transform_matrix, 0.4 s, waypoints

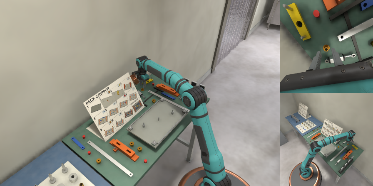R 880 -252 53, 0 0 -100, -96 27 0, 34. Base. Camera -21 850 1130, 50 -59 -63, -77 -63 -2
matrix: -0.271 -0.963 0.002 0.880 -0.963 0.271 0.004 -0.252 -0.004 -0.001 -1.000 0.053; gripper: 0.034
base: 0.000 0.000 0.000

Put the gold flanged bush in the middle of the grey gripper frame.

matrix: -0.263 -0.965 -0.002 0.880 -0.965 0.263 -0.002 -0.249 0.003 0.002 -1.000 0.016
